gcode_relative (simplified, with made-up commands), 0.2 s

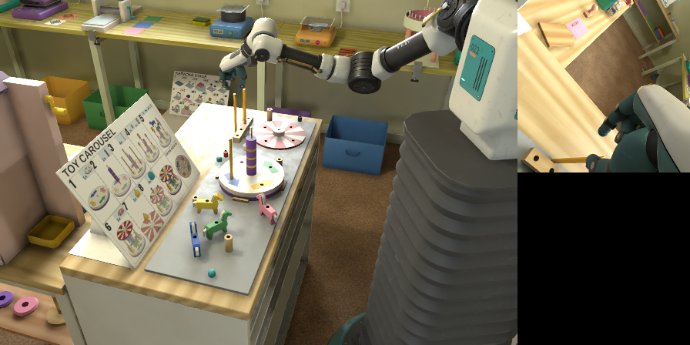R 517 -569 1020, -6 -23 -97, 95 -31 1, 13, tips 15 27 124, 15 66 125, 6 44 74, -10 40 66, -21 39 59. Base. Camera 607 792 1652, -10 -81 -58, -99 12 0

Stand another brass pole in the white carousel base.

G91 G1 X-3.0 Y-26.7 Z-1.0 A5.6 B-1.9 C1.6 S12.9
